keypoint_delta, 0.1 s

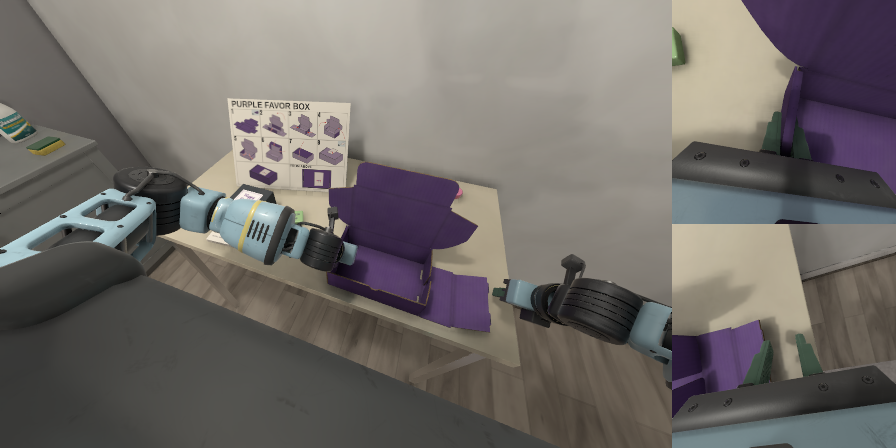R 406 516 212, 11 88 46, 93 7 -35, 33. L 16 541 364, 22 80 55, 93 -1 -36, 9. Base. Head 20 50. Camera 573, 0 76 64, 100 0 0

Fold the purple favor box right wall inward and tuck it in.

R499501501506501500494500504 L499509500497498503506498500 B500500500
